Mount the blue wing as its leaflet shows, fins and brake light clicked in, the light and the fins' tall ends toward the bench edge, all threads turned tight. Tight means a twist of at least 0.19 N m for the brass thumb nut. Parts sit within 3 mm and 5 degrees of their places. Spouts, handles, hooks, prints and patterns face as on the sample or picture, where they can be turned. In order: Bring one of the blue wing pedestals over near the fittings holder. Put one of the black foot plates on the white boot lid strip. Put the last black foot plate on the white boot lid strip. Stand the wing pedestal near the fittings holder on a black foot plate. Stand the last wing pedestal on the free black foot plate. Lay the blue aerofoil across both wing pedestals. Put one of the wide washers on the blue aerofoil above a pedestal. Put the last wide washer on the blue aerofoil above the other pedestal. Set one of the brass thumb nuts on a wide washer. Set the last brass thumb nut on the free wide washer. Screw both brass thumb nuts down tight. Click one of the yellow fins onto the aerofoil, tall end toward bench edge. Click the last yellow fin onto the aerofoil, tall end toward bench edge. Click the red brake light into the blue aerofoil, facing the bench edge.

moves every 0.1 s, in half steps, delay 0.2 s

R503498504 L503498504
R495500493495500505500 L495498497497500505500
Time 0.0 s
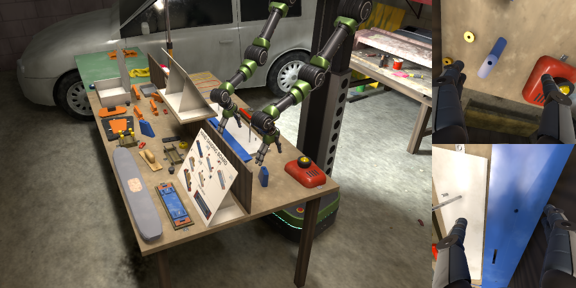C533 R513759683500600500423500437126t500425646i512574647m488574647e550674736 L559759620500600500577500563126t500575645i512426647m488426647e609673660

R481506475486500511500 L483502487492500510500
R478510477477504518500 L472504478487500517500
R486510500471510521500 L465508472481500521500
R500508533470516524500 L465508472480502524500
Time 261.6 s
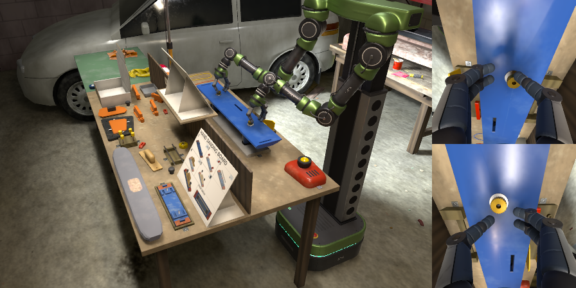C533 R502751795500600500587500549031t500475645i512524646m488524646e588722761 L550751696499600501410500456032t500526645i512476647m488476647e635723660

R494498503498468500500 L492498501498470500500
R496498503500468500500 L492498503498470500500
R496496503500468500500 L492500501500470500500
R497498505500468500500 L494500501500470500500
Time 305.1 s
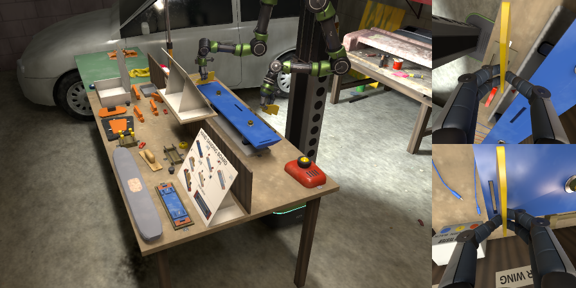C533 R473746833506599487541486410000t500491644i512507646m488507646e563694832 L568746727508599508429511431000t500508644i512492646m488492646e663684728

L478478398500450498500
L478490398500450500500
L478496398500450500500
L478498398498450500500
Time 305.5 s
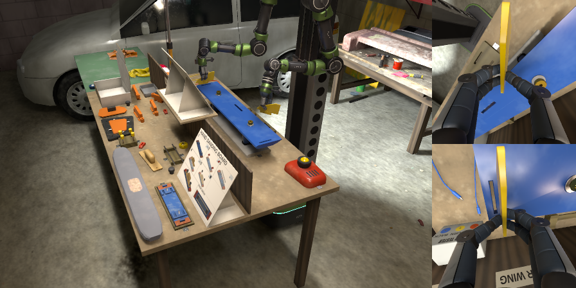C533 R473746833506599487541486410000t500491644i512507646m488507646e563694832 L564740711506599510451512414000t500508644i512492646m488492646e655688739

L478500398500450498500
L478500398500450498500
L478502398500450498500
L478504398498450500500
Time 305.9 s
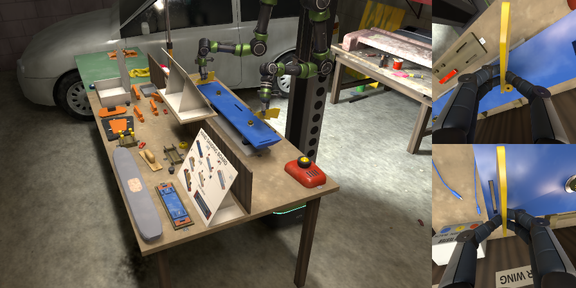C533 R473746833506599487541486410000t500491644i512507646m488507646e563694832 L560740695503599512476512404000t500508644i512492646m488492646e642691742

L478508398498450500500t500472483i500525486m500524486
L481512400500450500500
L481516400500450500500
L481520402500452500500
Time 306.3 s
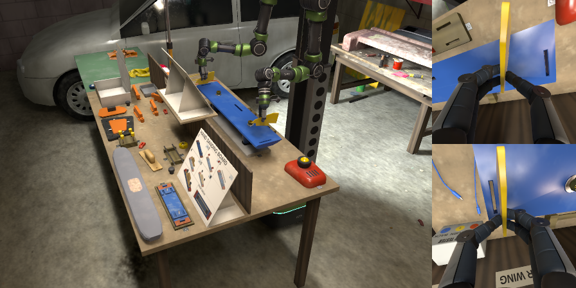C533 R473746833506599487541486410000t500491644i512507646m488507646e563694832 L556741678500599512504512401000t500508644i512492646m488492646e628694738

L480522406500454500500
L484518422500462500500
L487514439500470498500
L494508465
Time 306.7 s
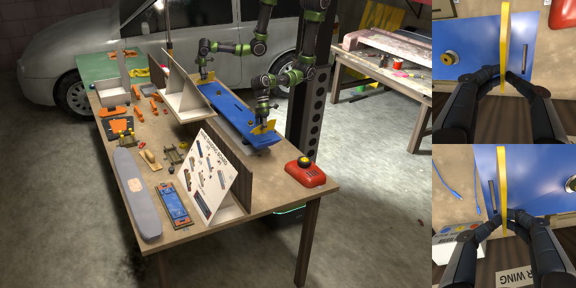C533 R473746833506599487541486410000t500491644i512507646m488507646e563694832 L552745663497599513530513405000t500508644i512492646m488492646e616694729

L499502482498490500500
hold
L502498500
hold
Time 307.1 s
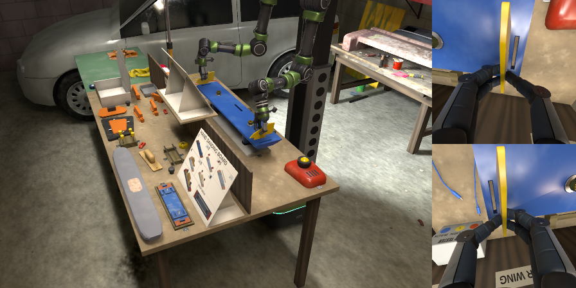C533 R473746833506599487541486410000t500491644i512507646m488507646e563694832 L551746657496599512539513409000t500508644i512492646m488492646e611694724

Rt500525487i500476485
R506500509502498500500 L512500500
R518500523 L530500499
R526506532504498499500 L544506498
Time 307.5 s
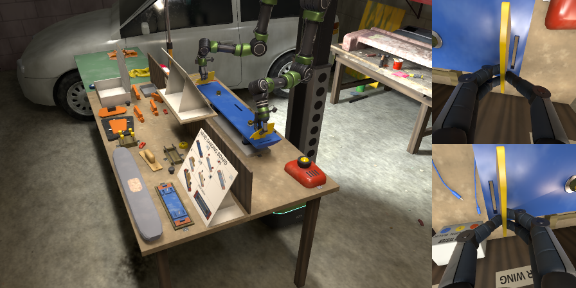C533 R473746833506599487541486410000t500491644i512507645m488507646e563694832 L551746657495599512540513409000t500508644i512492646m488492646e611694724

R528512534 L546514498500502498500
R523514525502498500500 L536516500
R513510514
hold
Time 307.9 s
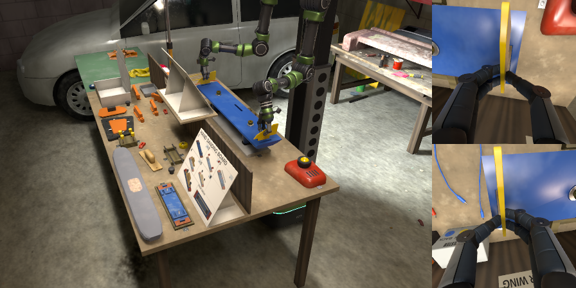C533 R476748838506599489542487410000t500490645i512507645m488506646e566694833 L557748656496599512539512409000t500508644i512492646m488492646e614694726

hold
hold
R502498502
hold
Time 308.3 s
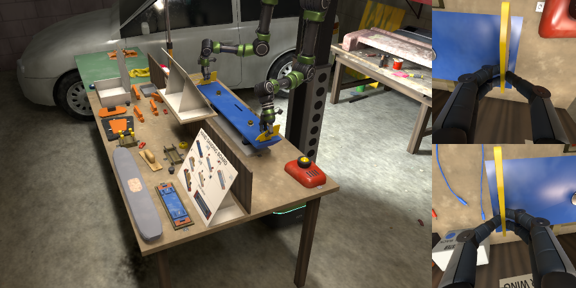C533 R477749839506599489542487410000t500490645i512507645m488506646e567694833 L558749656496599512539512409000t500508644i512492646m488492646e615694727

hold
Lt500473484i500526485
R504498501 L504498499
hold
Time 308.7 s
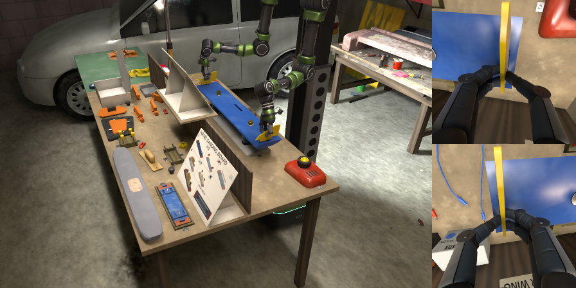C533 R477749839506599489542488410000t500490645i512507645m488506646e567694833 L558749656496599512539512409000t500508644i512492646m488492646e615694727

hold
hold
L502498502
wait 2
R502498500502500500500 L502502502
R502498500504500501500 L502506500502500500500
L502510500
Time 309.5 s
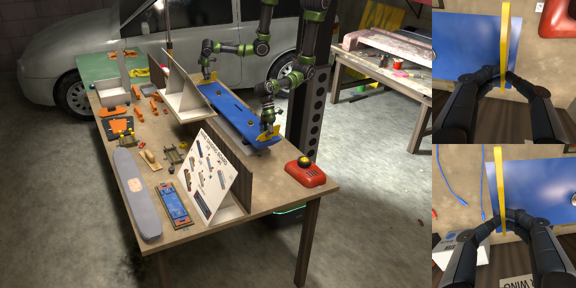C533 R477749839506599489542488410000t500490645i512507645m488506646e568694833 L559749656496599512539512409000t500508644i512492646m488492646e615694727

R502498500504500501500 L502512500
R502498500504498501500
R502498500506498501500
hold
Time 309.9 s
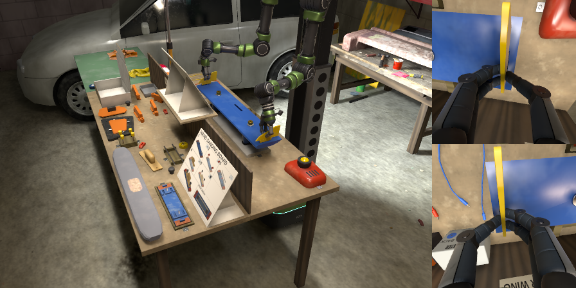C533 R477749839506599491542489410000t500490645i512507645m488506646e568694833 L559751656496599512539513409000t500508644i512492646m488492646e615694727

R502498500506500501500
hold
R502498502504500501500
R502502502504500501500
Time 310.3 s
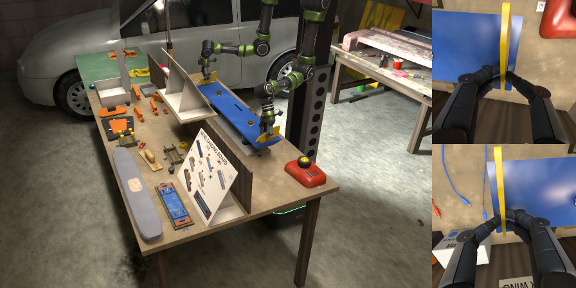C533 R477749839505600494543492410000t500490645i512507645m488506646e568694833 L558751656496599512539513409000t500508644i512492646m488492646e614694727

R502504500
R502508500
R502510500
Lm500525485
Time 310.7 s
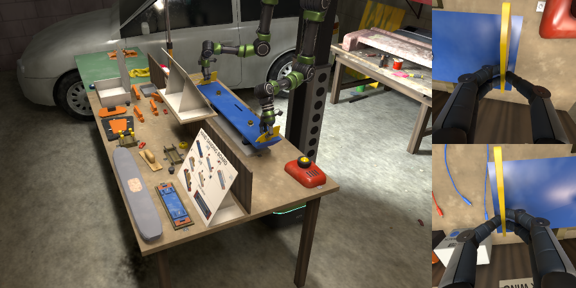C533 R477749839505600496543495410000t500490645i512507645m488506646e568694833 L558751656496599512539513409000t500508644i512492646m488492646e614694727

hold
R504502501
hold
hold
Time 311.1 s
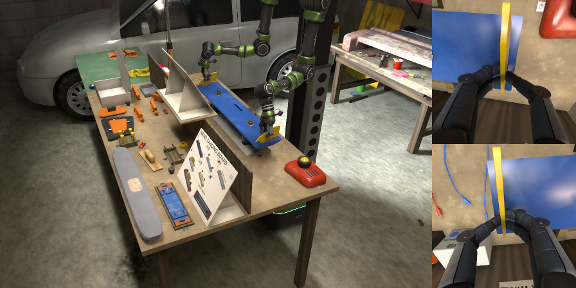C533 R477751839505600497543495410000t500490645i512507645m488506646e568694833 L558751656496599512539513409000t500508644i512492646m488492646e614694727

R504504501 L502504502
R504510501 L502510502
R504514501 L504514501
R506516501 L504514501
Rt500526486i500478487 L507514503
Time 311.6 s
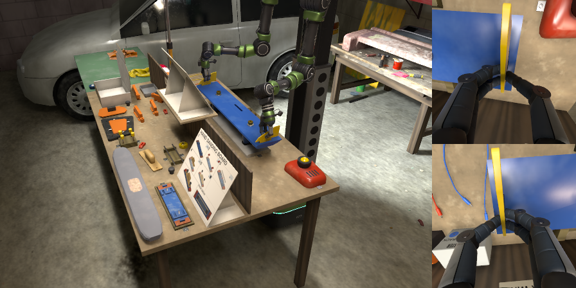C533 R477751839504600497543495410000t500490645i512507645m488506646e568694833 L558751656496599512539513409000t500508644i512492646m488492646e614694726

R509516503 L507514505
L509516505
R511516502 L509516505
R511518504 L509516505
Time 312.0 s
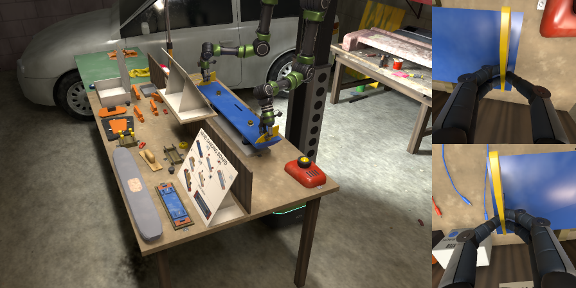C533 R476752838504600497543495410000t500490645i512507644m488506646e568694833 L558752655496599512539513409000t500508644i512492645m488492646e614694726

R513518504 L509516507
R513518504t500530481i500479490m500476487 L511518506t500471481i500524488m500523487
hold
R513520502
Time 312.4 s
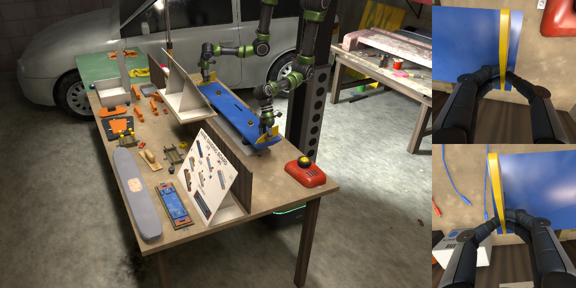C533 R476752838504600497543496410000t500490644i512507644m488506646e567694833 L557753655496599512539513409000t500508644i512492645m488492646e614694726

hold
hold
hold
hold
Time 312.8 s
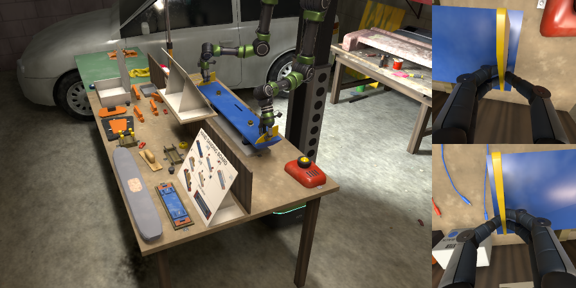C533 R476752838504600497543496410000t500491644i512508644m488507646e567694833 L558753655496599512539513409000t500507643i512491645m488491646e614694726

R507508503t500528482i500476487 L507516505
R507512503 L504514501
R507518503 L504520501
R506524501 L505524503
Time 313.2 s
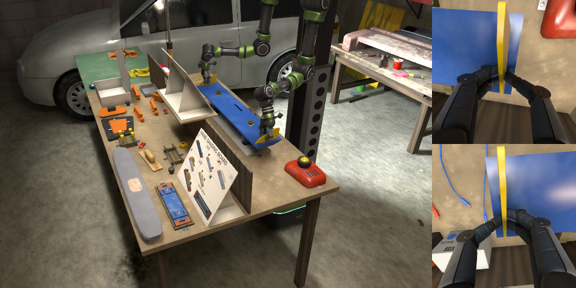C533 R477754839504600497543495410000t500492644i512508645m488507646e568694833 L558754656496599512539513409000t500507643i512490646m488491646e614694726

R506528501 L505526503
R506528501i500477488 L505526503
R506530501 L503528504
R506532501 L503530504
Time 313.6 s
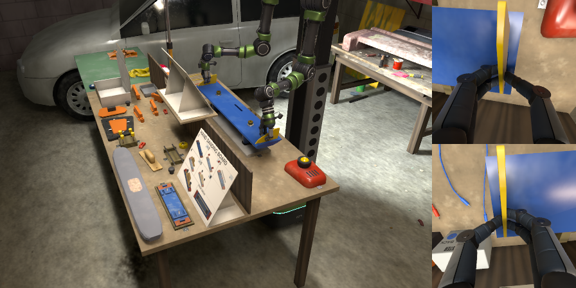C533 R477754839503600496543495410000t500492643i512508645m488508646e568694833 L558755656495599512539513409000t500506643i512490646m488490645e614694726

hold
hold
L503530504
R506532501 Lt500474484
L503530506
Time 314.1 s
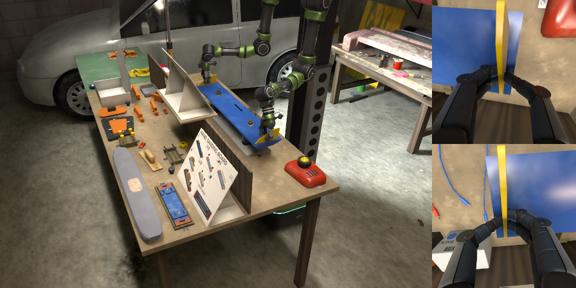C533 R477755839503600496543495410000t500492643i512509645m488508645e567694833 L558755655495599512539513409000t500505642i512489646m488490645e614694726

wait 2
R506518499 L503516506
R506506499 L503504506
R506500501 L503500506
R506498501 L503496504
R506498501
R506498501
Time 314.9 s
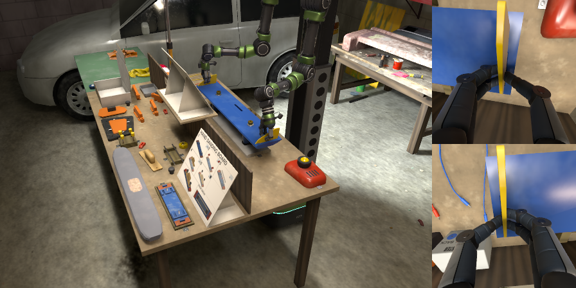C533 R477754839504600496543495410000t500492643i512509645m488508645e568694833 L558755656496599512539513409000t500506642i512490646m488490645e614694726

hold
hold
R506496501 L503496504
R506494501 L503494504
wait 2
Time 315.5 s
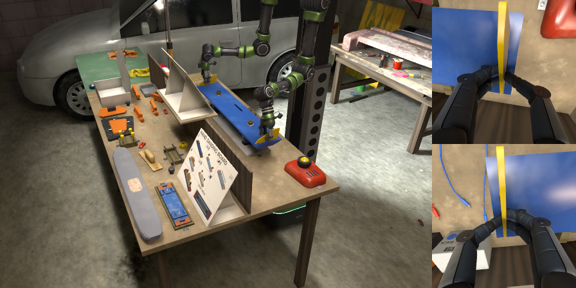C533 R477754839504600497543495410000t500491643i512508645m488507646e568694833 L558755656496599513539513409000t500507643i512490646m488491646e614694727

hold
Rt500516492i500488495m500487494 Lt500485492i500513494m500512495
Rt500501500i500499500m500499500 Lt500499500i500501500m500501500
Rt500499500i500501500m500501500 Lt500501500i500499500m500499500
Rt500498500i500503500m500503500 Lt500502500i500497500m500497500
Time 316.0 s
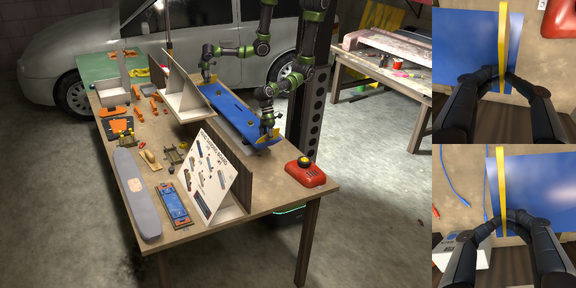C533 R477754839505600497543495410000t500491644i512508646m488507646e569694833 L558754656497599513539513409000t500507643i512490647m488490646e615694727

Rt500499499 Lt500501499
hold
hold
hold
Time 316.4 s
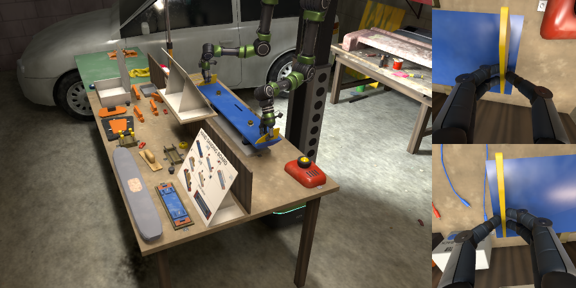C533 R478753839505600497543495410005t500488644i512511646m488510646e569694833 L559754656497599513539513409006t500511644i512488647m488488646e615694727

R500492500t500493500i500506500m500508500 L500488500t500508501i500493500m500494500
R500476502t500490501i500507500m500509500 L502470500t500511501
R502456502t500492501i500507500 L502442500m500494500
R502436502t500497501 L504414501t500504501
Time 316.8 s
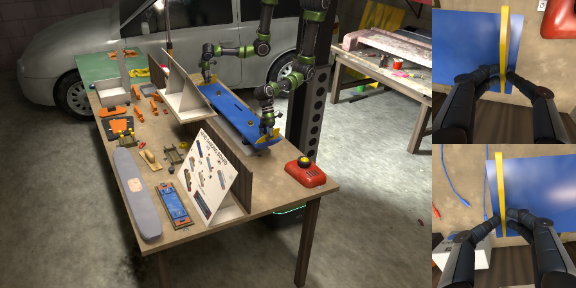C533 R477753839505600497543495410011t500485644i512514646m488513646e568694833 L558753656497599512539513409012t500514644i512485647m488485646e615694727

R502428502i500502501 L502398502
R502432500 L502394502
R502450500 L502400510500496500500t500505500i500495499m500495500
R502470500 L502410522500492500500t500505500
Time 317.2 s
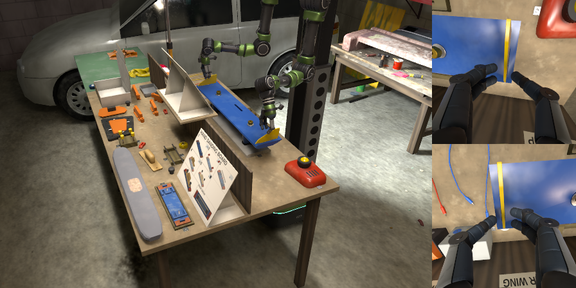C533 R477743839504600497543495410022t500479645i512519646m488519646e568694833 L559740656496599512539513409023t500520645i512480647m488481646e614694726

L503440552500482500500i500496500
L503482589498470500500
L504520619496462503500m500499500
L505540635492456510500
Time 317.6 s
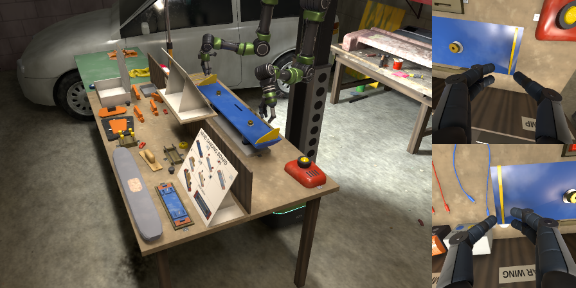C533 R477739839505600497543495410022t500479645i512519647m488519646e568694833 L559727660495599511544512411031t500525645i512476646m488477646e613694726

L505546637491454516500
L507548637489454520500
L507548633492456524500
L506548631495458527500
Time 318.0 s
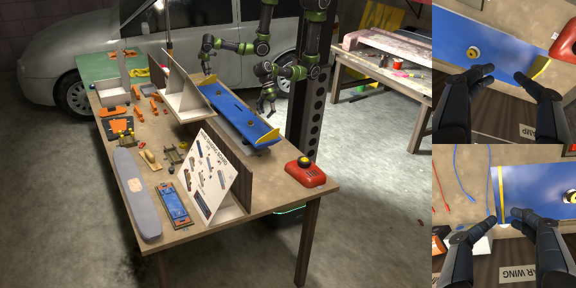C533 R477739839505600497543495410022t500479645i512519647m488519646e568694833 L559733681488599505564511424032t500525645i512476647m488476646e624694735

L508548629501458528500
L508546627507458529500
L508546627513458526500
L505546625518460521500
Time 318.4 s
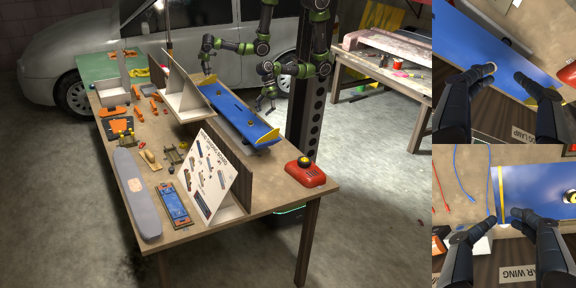C533 R477739839505600497543495410022t500479645i512519647m488519646e568694833 L559740702474596497578519440032t500525645i512476647m488476646e640692739

L505546625523462516500
L505546623528462511500
L503544621531462505500
L503544621533464500500
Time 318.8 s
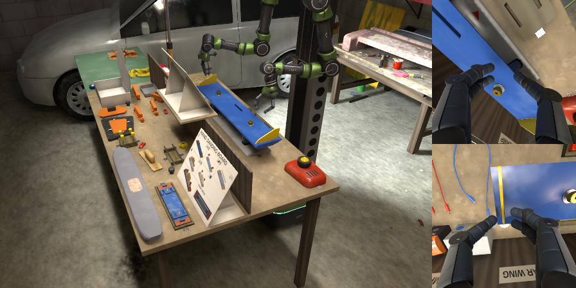C533 R477739839505600497543495410022t500479645i512519647m488519646e567694833 L559748722463593498586533461032t500525645i512476647m488476646e650689735

L503544621529464493500
L503544621528464487500
L501544622525462481500
L499542624521462478500
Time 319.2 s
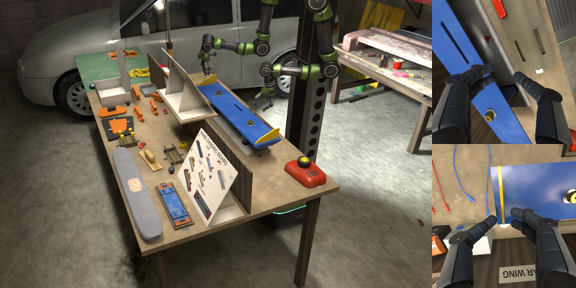C533 R477739839505600497543495410022t500479645i512519647m488519646e567694833 L560755741463593504592537484032t500525645i512476647m488476646e650690728

L499542624516462475500
L499542626511462472500
L498544628505460471500
L498544630501458469500
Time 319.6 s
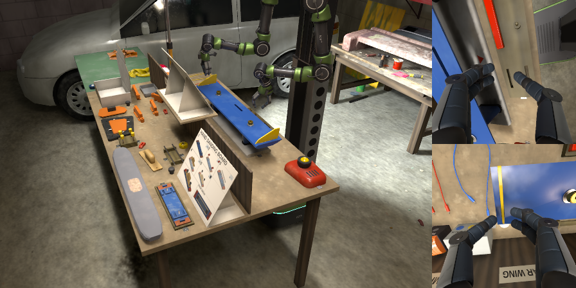C533 R477739839505600497543495410022t500479645i512519647m488519646e567694833 L560762760473596506596526507032t500525645i512476647m488476646e640692726

L485542622497458472500
L462540608494460475500
L431534573495468481500
L405524525496478489500
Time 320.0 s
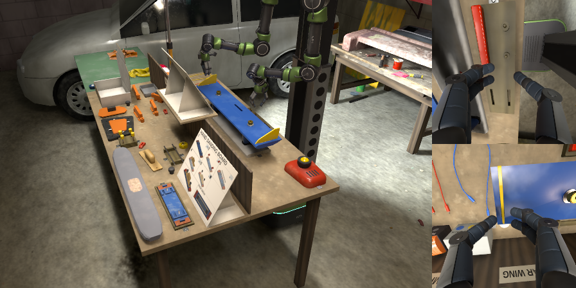C533 R477739839505600497543495410022t500479645i512519647m488519646e568694833 L559769779488599501595511529032t500525645i512476647m488476646e625694730

L405524488
R502498500 L427534476
L458536481
hold
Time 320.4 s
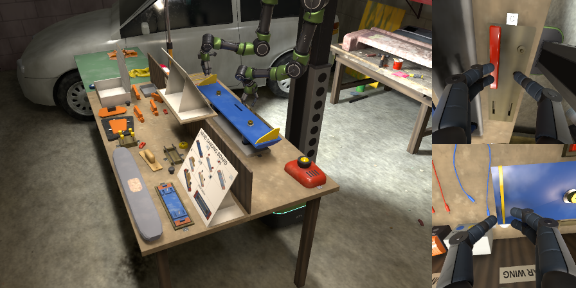C533 R477739839505600497543495410022t500479645i512519647m488519646e568694833 L546774784495600497591506540032t500525645i512476647m488476646e608693739

hold
hold
L502500500
hold
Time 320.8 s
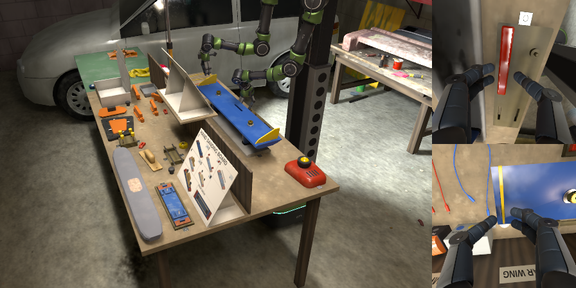C533 R477739839505600497543495410022t500479645i512519647m488519646e568694833 L542778782495600497591506541032t500525645i512476647m488476646e602692741

hold
hold
R502498498 L502500498
R501498496
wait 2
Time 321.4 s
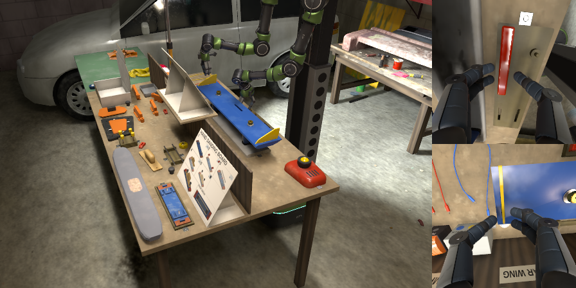C533 R477739839505600497543495410022t500479645i512519647m488519646e568694833 L542778782495600497591506541032t500525645i512476647m488476646e602692741

hold
L502514500
L502530500
L500542500
L500542500
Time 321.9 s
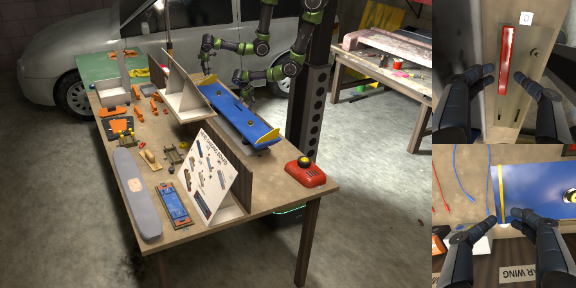C533 R477739839505600497543495410022t500479645i512519647m488519646e567694833 L542779782495600497591506541032t500525645i512476647m488476646e602692741

L502530498
hold
hold
hold
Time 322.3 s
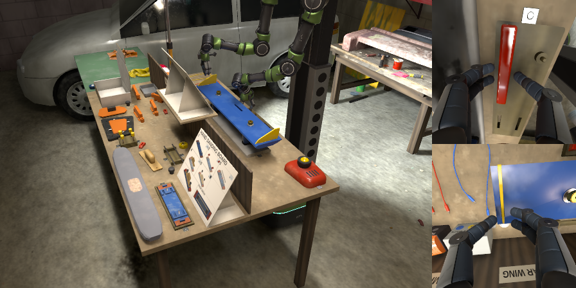C533 R477739839505600497543495410022t500479645i512519647m488519646e567694833 L541785782495600497591506540032t500525645i512476647m488476646e599691743

hold
Lt500496500i500505500m500504500
L502500500
Lt500496500i500505499m500504500
Lt500496500i500506499m500504500
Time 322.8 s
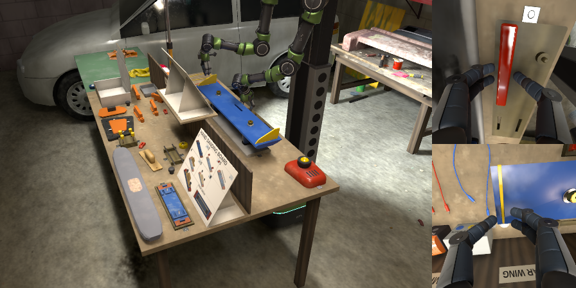C533 R477739839505600497543495410022t500479645i512519647m488519646e567694833 L542786782495600498591506541029t500524645i512478647m488477646e599691743

Lt500496500i500505500m500504500
Lt500496500m500504500
Lt500501500i500499500m500504500
Lm500504500
